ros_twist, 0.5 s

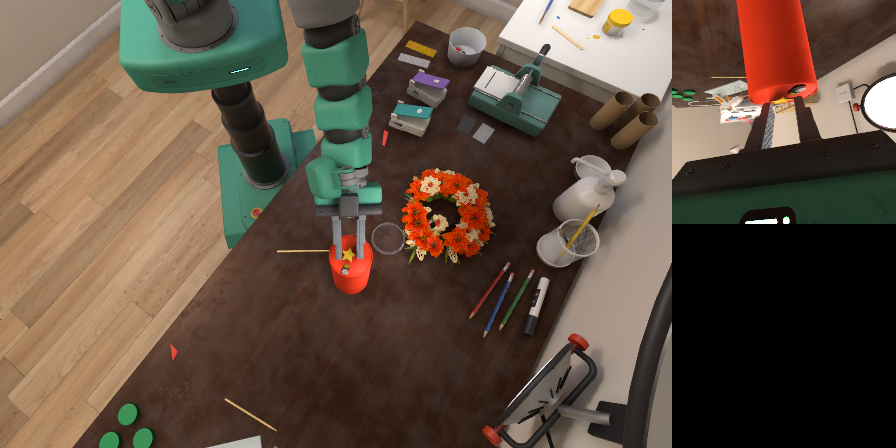R 633 235 205, 77 -13 -62, 16 99 -2, 27. Camera 815 201 832, -36 3 -93, 18 98 -4

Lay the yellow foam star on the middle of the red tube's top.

twist: {linear: {x: 0.000, y: -0.001, z: -0.003}, angular: {x: 0.00, y: 0.00, z: 0.00}}
gripper: {position: 0.032}
